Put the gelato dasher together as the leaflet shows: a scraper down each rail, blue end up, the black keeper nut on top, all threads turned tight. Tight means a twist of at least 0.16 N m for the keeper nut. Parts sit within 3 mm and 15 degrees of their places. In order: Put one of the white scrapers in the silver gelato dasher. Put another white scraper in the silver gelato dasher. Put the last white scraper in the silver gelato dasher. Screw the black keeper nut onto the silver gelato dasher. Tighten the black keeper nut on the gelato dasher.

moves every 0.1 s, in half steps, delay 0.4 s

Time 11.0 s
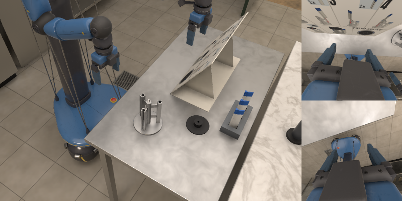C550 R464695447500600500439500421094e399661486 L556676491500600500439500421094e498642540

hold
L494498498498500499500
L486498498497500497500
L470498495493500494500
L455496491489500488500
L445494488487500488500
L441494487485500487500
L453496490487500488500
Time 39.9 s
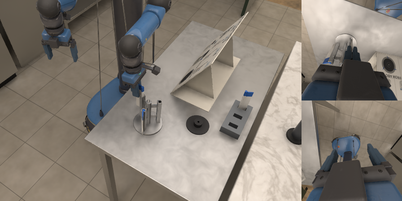C550 R419685460500600500400500509094e417651536 L496706429511599495544499590006e514646508

hold
L500500500500500500519
hold
hold
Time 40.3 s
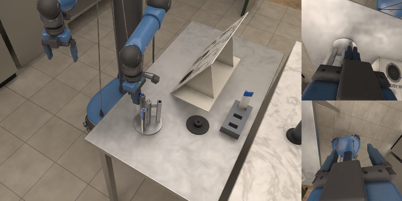C550 R419685460500600500400500509094e417651536 L496713429511599495544500590006e514646508

hold
hold
hold
hold
hold
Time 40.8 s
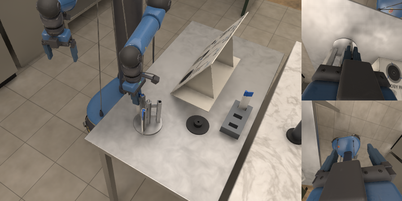C550 R419685460500600500400500509094e417651536 L496713429510599495544500590024e514646508

hold
hold
hold
hold
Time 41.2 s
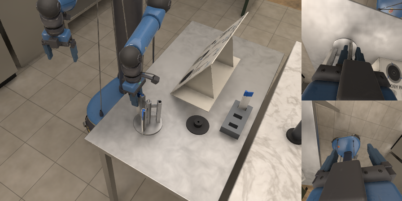C550 R419685460500600500400500509094e417651536 L496713429510599495544500590025e514646508

L499486502
L499470502
L500444500
L502418501
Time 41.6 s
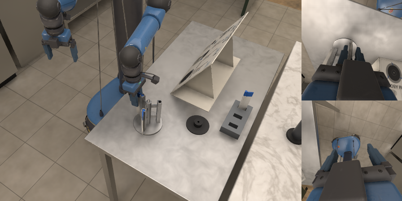C550 R419685460500600500400500509094e417651536 L496713429510599495544500590025e514646508

L506402500500496500500
L513400498499488502500
L531418494499472502500
L550446494497456503500
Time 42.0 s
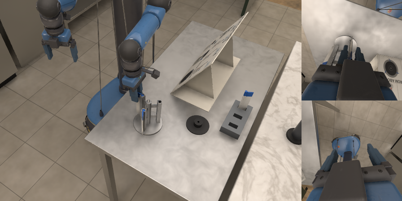C550 R419685460500600500400500509094e417651536 L496701429510599495544500590025e515647509

L567470492496442505500
L578484491496434505500
L582488489496430505500
L581488488496430505500
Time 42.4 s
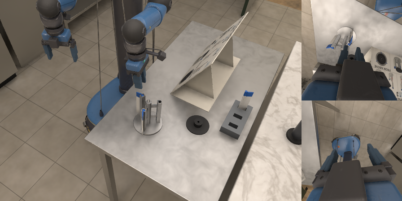C550 R419685460500600500400500509094e417651536 L502684428509599495525503597025e516646506

L580488490494430505500
L580488490494430505500
L580486490496430505500
L580488490499430504500
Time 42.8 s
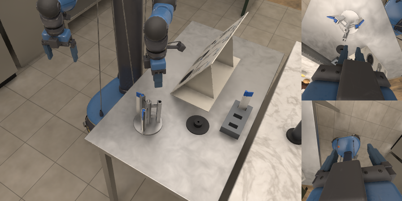C550 R419685460500600500400500509094e417651536 L520681426507600496473505596025e521646504

L580488490499430504500
L581488488497430503500
L582488491497430503500
L582488491499430504500
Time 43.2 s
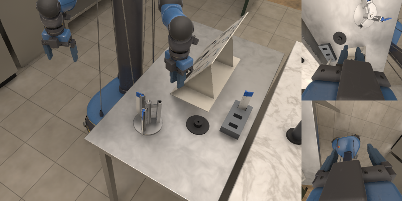C550 R419685460500600500400500509094e417651536 L537678424505600497427506569025e527644501

L579490492499430504500
L581492494499430504500
L581496501499430504500
L579500506499428504500
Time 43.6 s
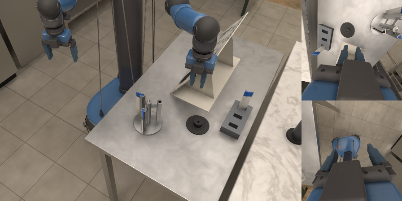C550 R419685460500600500400500509094e417651536 L555676421503600498402503522025e535641497

L580504511499428502500
L578510517501430502500
L577514522501430504500
L578518527501432502500
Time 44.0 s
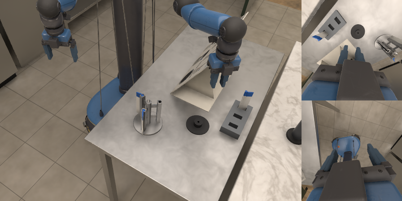C550 R419685460500600500400500509094e417651536 L573675421501600498405500468025e543638493

L577520529501432502500
L576522531501432502500
L574524532503434503500
L568526530504438501500
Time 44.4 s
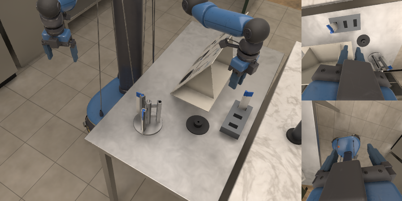C550 R419685460500600500400500509094e417651536 L590678426499600499435499424025e551636493

L553536524502452501500
L535544516500468500500
L518542509500482500500
L505532504
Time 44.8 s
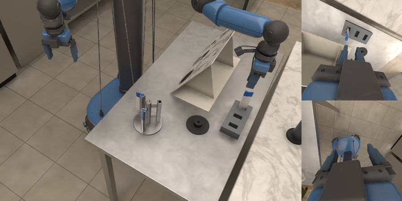C550 R419685460500600500400500509094e417651536 L607684432496600500480500402025e559633494

L500516500
hold
hold
hold
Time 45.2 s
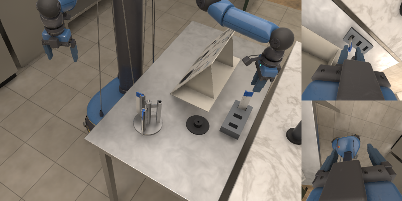C550 R419685460500600500400500509094e417651536 L612693435496600500496500400025e561632495

hold
L500510500
L500522500
L500542500
L499558502
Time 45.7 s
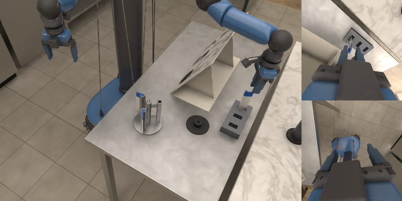C550 R419685460500600500400500509094e417651536 L612693435496600500495500400025e561632495

L500566500
L502564499
L500548500
L499528502
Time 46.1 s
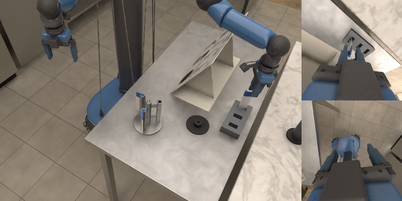C550 R419685460500600500400500509094e417651536 L612702435496600500495500400025e562631494

L500512500
hold
hold
L499498502500500500474
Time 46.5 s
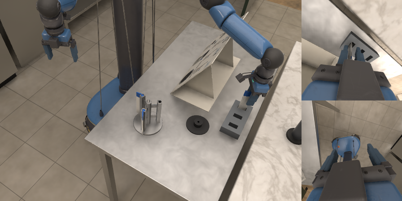C550 R419685460500600500400500509094e417651536 L612713435496600500495500400025e564628492

hold
L500500500
hold
hold
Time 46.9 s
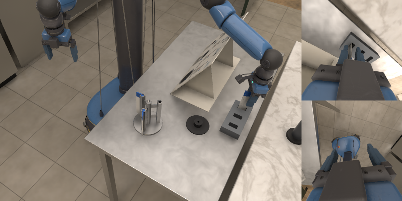C550 R419685460500600500400500509094e417651536 L612713435496600500495500400025e564628491

hold
hold
hold
hold
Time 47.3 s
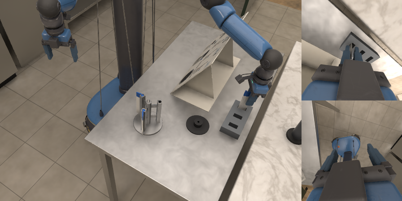C550 R419685460500600500400500509094e417651536 L612713435496600500495500400008e564628491

hold
L500486500
L500468500
L496442499
L490420497500498500500
L467418486502492501500
L441424474502488501500
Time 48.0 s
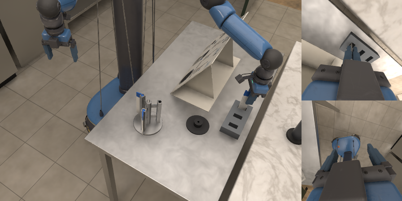C550 R419685460500600500400500509094e417651536 L612711435496600500495500400007e563630493

L417436463500482500500
L401442454500478500500
L393446452501478502500
L391448454501478502500
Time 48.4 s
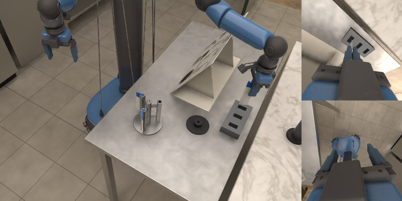C550 R419685460500600500400500509094e417651536 L607695432496600500499500400007e558634494

L390452457500476500500
L387458465500476500500
L384468475499476502500
L382476484499474502500
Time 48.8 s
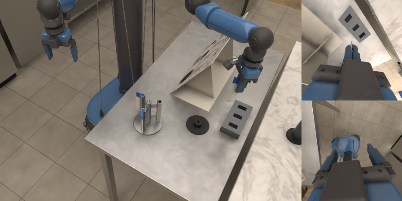C550 R419685460500600500400500509094e417651536 L586683423497600500515500401007e548636492

L376488497499474502500
L377498508499476502500
L389506516499478502500
L405512520500480500500
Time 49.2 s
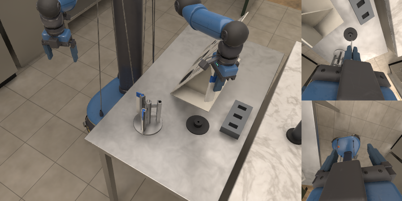C550 R419685460500600500400500509094e417651536 L560674416497600499533500406007e538638490

L427516521502484501500
L447516516501488502500
L468516509499494502500
L482518505
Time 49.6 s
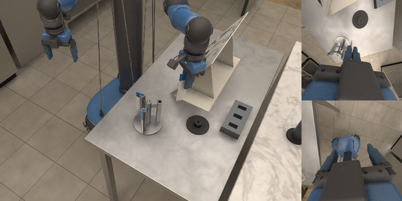C550 R419685460500600500400500509094e417651536 L535674418497600498549500413007e528642496

L493512502
hold
hold
hold
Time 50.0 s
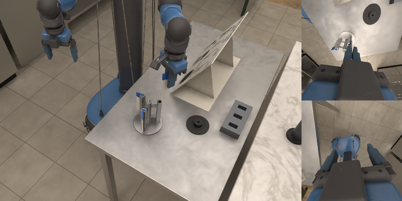C550 R419685460500600500400500509094e417651536 L525678421497600498556500417007e525643499

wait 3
L500502500
L501504498
L501506496
L501508498
L500510500
L500510500
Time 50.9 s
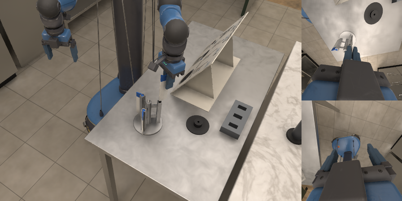C550 R419685460500600500400500509094e417651536 L524679421497600498555500417007e525643499

L500508500
hold
hold
hold
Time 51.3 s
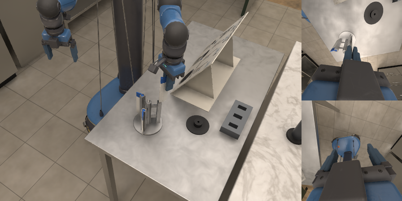C550 R419685460500600500400500509094e417651536 L524681421497600498555500417007e525643499

L499512502
L499530502500498500500
L502556501
L502578501
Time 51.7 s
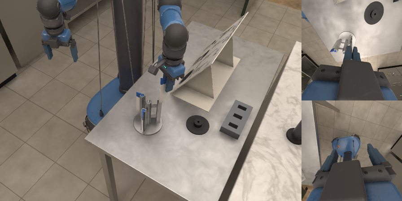C550 R419685460500600500400500509094e417651536 L524682421497600498555500417007e525643499

L499588502498498501500
L499588502
L500576500
L500560500
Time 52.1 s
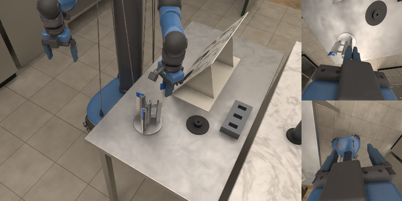C550 R419685460500600500400500509094e417651536 L524694421497600499556501417007e525644501

L500538500
L502518501
L502506501
hold
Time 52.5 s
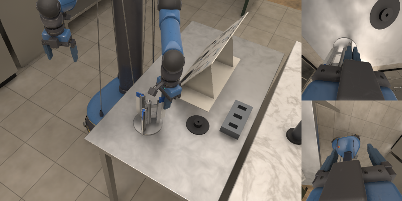C550 R419685460500600500400500509094e417651536 L524711421496600498557500418007e525645502

hold
hold
L502500501500500500519
hold
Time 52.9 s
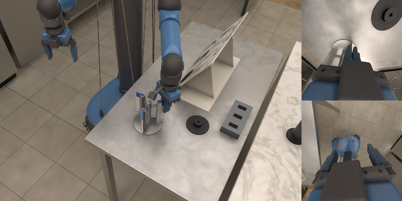C550 R419685460500600500400500509094e417651536 L524713421496600497557500418007e525645502

hold
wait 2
L500500500
hold
hold
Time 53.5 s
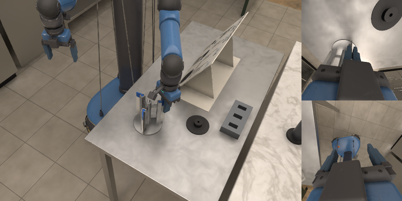C550 R419685460500600500400500509094e417651536 L524714421496600497557500418021e525645502

L498484499
L500466500
L499442502
L499426502
